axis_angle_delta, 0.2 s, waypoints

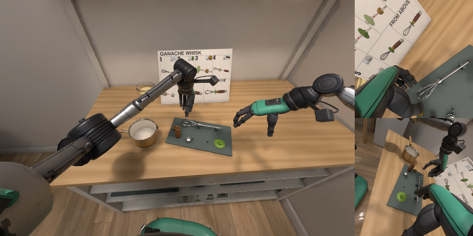R 463 -214 142, -5 1 -100, 27 96 0, 96, tips 15 -12 123, 21 106 124, 4 106 125, -13 107 122, -28 104 102. L 567 35 102, -33 4 -94, -94 11 33, 45, tips 15 -17 124, 21 -77 126, 4 -77 125, -12 -77 122, -28 -80 109. Base. Head 9 41. Camera 119 13 521, 69 11 -72, 15 -99 -1

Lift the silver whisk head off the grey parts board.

right position: -0.3 -0.4 -0.1; rotation: 0.21 0.22 0.95 1.8
left position: 0.1 0.1 -1.1; rotation: -0.78 -0.50 0.38 0.4; gripper: 4.5; thumb: 0.0 0.0 0.0; middle: 0.0 0.0 0.0; ring: 0.0 0.0 0.0; little: 0.0 -0.1 0.0
